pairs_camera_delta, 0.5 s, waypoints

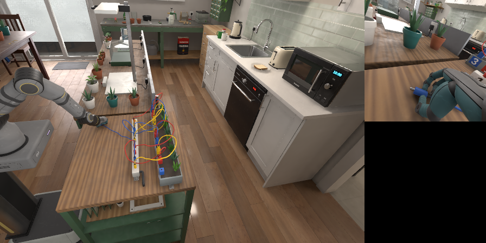R -533 25 1187, -36 53 77, 67 -44 60, 2, tips 14 27 90, 19 47 91, 5 36 60. Base. Camera 1595, 6 -78 -63

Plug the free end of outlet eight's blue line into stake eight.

position x=+28 y=-31 z=-54 rotation rx=-1.6 ry=+1.4 rz=-3.1 grip=-1 thumb thumb_x=+2 thumb_y=+14 thumb_z=-6 index index_x=+0 index_y=-13 index_z=-7 middle middle_x=+0 middle_y=+0 middle_z=-3 | base forward=+0 left=+0 turn_left=+0.0
